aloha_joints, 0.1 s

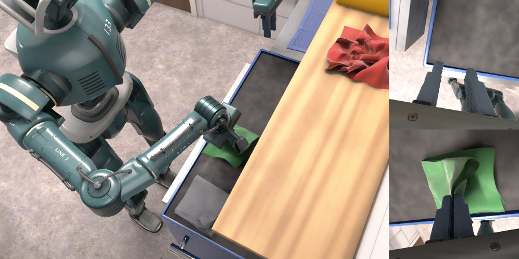R joints 87 16 -90 90 88 -72 79, 471 46 479, 7 29 -95, -9 -95 -30, 3. L joints 52 79 -39 106 90 -93 25, 428 405 542, 18 -14 -97, 0 -99 14, 30. Torso joints 498. Base. Camera 736 -403 1417, -34 39 -86, 86 49 -12
[0.908, 1.372, -0.679, 1.844, 1.571, -1.615, 0.432, 0.27, 1.514, 0.283, -1.574, 1.569, 1.531, -1.250, 1.383, 0.03, 0.498, 0.000, 0.000, 0.000]

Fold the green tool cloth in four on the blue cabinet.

[0.908, 1.372, -0.679, 1.844, 1.571, -1.615, 0.432, 0.27, 1.470, 0.355, -1.570, 1.629, 1.505, -1.189, 1.379, 0.04, 0.498, 0.000, 0.000, 0.000]
